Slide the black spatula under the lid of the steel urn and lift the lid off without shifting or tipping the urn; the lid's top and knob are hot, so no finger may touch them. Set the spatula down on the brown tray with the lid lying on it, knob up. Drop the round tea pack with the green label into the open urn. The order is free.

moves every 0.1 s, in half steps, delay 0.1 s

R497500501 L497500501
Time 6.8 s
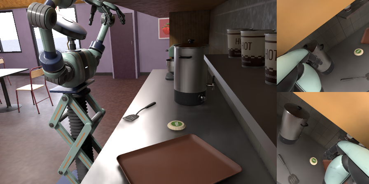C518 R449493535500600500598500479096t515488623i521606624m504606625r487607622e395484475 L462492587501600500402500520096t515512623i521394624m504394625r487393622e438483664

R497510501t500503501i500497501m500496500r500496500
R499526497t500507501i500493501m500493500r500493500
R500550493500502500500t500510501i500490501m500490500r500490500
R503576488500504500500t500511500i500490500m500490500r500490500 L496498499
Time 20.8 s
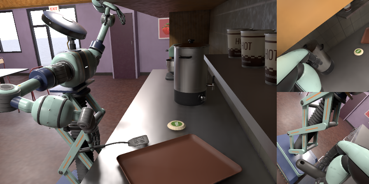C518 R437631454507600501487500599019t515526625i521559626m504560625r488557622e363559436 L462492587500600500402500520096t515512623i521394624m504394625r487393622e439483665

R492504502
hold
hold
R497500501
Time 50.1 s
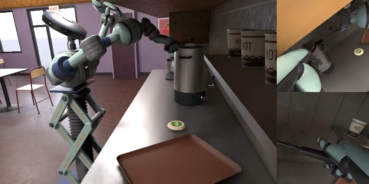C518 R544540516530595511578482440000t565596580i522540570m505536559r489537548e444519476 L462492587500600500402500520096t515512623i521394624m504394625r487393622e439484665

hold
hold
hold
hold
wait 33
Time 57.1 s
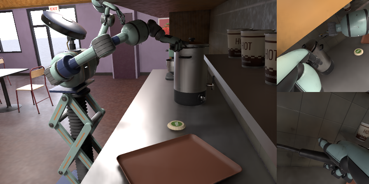C518 R554541532534593510575479438000t561597579i521539571m504536559r488537548e453518493 L462492587500600500402500520096t515512623i521394624m504394625r487393622e439483665

R505500528t496502499
R505502532t495502499
R498500506503500499500
R495502504m501503495
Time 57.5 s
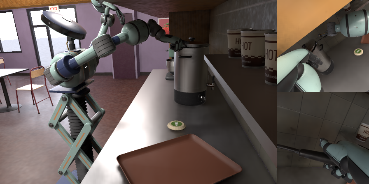C518 R555540533535593510575479437000t557599578i521539571m504536559r488537548e454518494 L462492586501600501402500520096t515512623i521394624m504394625r487393622e439483665

hold
Rt499500500i501502494 L498500503
L497500505
hold
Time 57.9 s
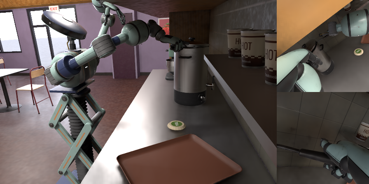C518 R555541532534593511575479437000t555600578i521539570m505535558r488537548e453519492 L462493587500600500402500520096t515512623i521394624m504394625r487393622e439483665

R497498512500500500500
R493498507499500502500
R491498503499500502500
R483498503499504502500
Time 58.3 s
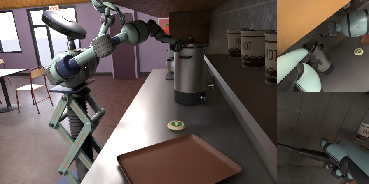C518 R554541532534594509575479438000t554600578i522539570m505535558r489537548e453518492 L462493587500600500402500520096t515512623i521394624m504394625r487393622e439484665

R474498507500510500500
R477496506503510499500
R487496501t503499501
Rt506498501
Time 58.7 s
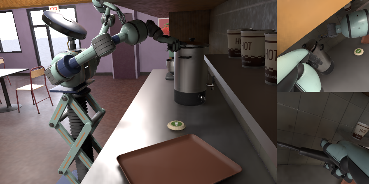C518 R551541533533594506573479435000t554600578i522539570m505535558r489537548e453517493 L463493588500600500402500520096t515512623i521394624m504394625r487393622e439484665

Rt508497502
Rt507497501
hold
R494498501
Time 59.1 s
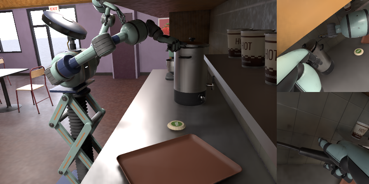C518 R551541532533594506572479434000t563597579i522539569m505535558r489537548e453517493 L463493587500600500402500520096t515512623i521394624m504394625r487393622e439484665

hold
R496498502
R496498502
hold
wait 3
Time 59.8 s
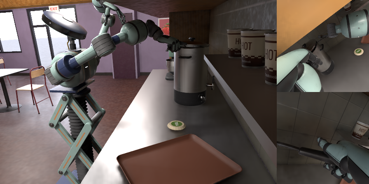C518 R551541533533594506572479434000t564596579i522539569m505535558r489537548e453518493 L463493587500600500402500520096t515512623i521394624m504394625r487393622e439484665

R497494498505500496500
R499494497
R500494500
R500496507
R501496510
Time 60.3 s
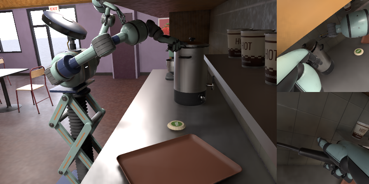C518 R552541532533594507573479434000t564596579i522539569m505535558r489537548e453518493 L463493587500600500402500520096t515512623i521394624m504394625r487393622e439484665

R501498510505500496500
R493498500504500498500 L496500502
R493498500t497501500
Rt496502500
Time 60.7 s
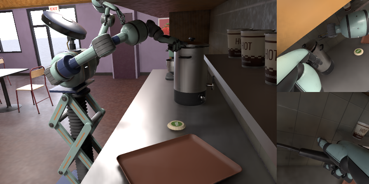C518 R552541533534594508573479435000t564596579i522539570m505535558r489537548e453518493 L462493587500600500402500520096t515512623i521394624m504394625r487393622e439484665

Rt496502500
hold
hold
hold
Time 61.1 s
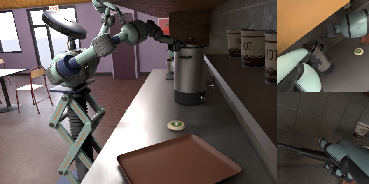C518 R552541533534594507573479435000t560598579i522539570m505535558r489537548e453518493 L462493587500600500402500520096t515512623i521394624m504394625r487393622e439484665

R498494492504496498500
R501494484507490497500
R506496480507488497500
R508498481504488498500
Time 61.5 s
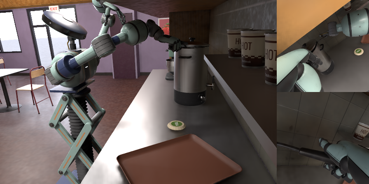C518 R553541531533594509575479437000t560598579i522539570m505535558r489537548e453519491 L463493588500600500402500520096t515512623i521394624m504394625r487393622e439484665

R505496489
L496498502
Rt502498500
hold
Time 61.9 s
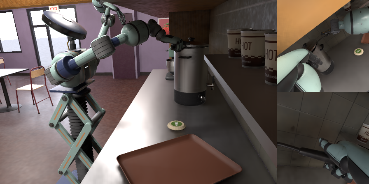C518 R555541528533594510578479441000t559598579i522539570m505536558r488537548e452520489 L463493587500600500402500520096t515512623i521394624m504394625r487393622e439484665

Rt502499500
hold
R497498505
R498496511507500497500
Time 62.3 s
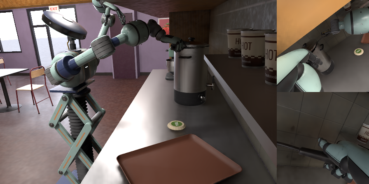C518 R555541529533594510578479441000t562597579i522539570m505536558r488537548e452520489 L463493587500600500402500520096t515512623i521394624m504394625r487393622e439484665

R497496512
R498496511
R499498509
R499498509
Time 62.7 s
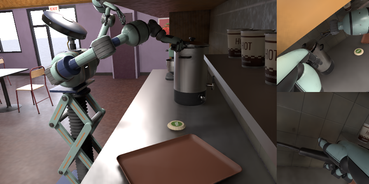C518 R555541531533594511578479441000t562597579i522539570m505536558r488537548e453520490 L463493588500600500402500520096t515512623i521394624m504394625r487393622e439484665

R499496512
R494498501 L496500502
R493498500t499500500
Rt497501500
